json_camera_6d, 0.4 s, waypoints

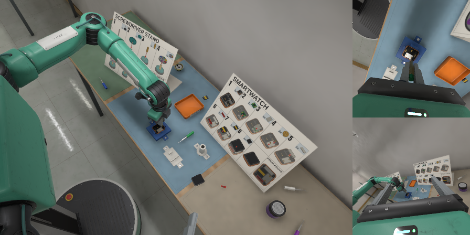R 86 232 488, 26 -70 67, 87 47 15, 110. L -68 16 1074, 0 52 85, 54 -72 44, 11. Base. Camera 1021, 1 -52 -85
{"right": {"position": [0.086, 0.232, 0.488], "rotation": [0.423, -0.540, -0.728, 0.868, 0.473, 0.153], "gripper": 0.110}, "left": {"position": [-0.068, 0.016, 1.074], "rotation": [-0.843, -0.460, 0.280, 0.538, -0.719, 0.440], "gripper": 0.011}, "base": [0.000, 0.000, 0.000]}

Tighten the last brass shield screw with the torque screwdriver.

{"right": {"position": [0.085, 0.232, 0.488], "rotation": [0.422, -0.541, -0.727, 0.868, 0.473, 0.152], "gripper": 0.110}, "left": {"position": [-0.069, 0.014, 1.072], "rotation": [-0.973, -0.202, 0.114, 0.231, -0.829, 0.509], "gripper": 0.007}, "base": [0.000, 0.000, 0.000]}
